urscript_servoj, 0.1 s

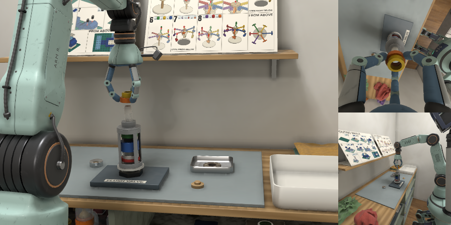R joints 0 4 91 0 74 -169, 438 3 258, 0 0 -100, -98 18 0, 39, tips 0 -27 146, 26 15 146, -22 14 146. Torso joints 171. Base. Camera -663 -463 450, 94 29 -20, 29 -96 -3
servoj([-0.0076, 0.0711, 1.5860, -0.0011, 1.2944, -2.9576])
rq_move(184)
set_thumb([0.000, -0.027, 0.146])
set_index([0.026, 0.015, 0.146])
set_middle([-0.022, 0.014, 0.146])
set_torso([0.171])
set_base([0.000, 0.000, 0.0000])

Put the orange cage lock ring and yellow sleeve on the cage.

rq_move(211)
set_thumb([0.000, -0.011, 0.139])
set_index([0.004, 0.003, 0.136])
set_middle([-0.003, 0.003, 0.137])
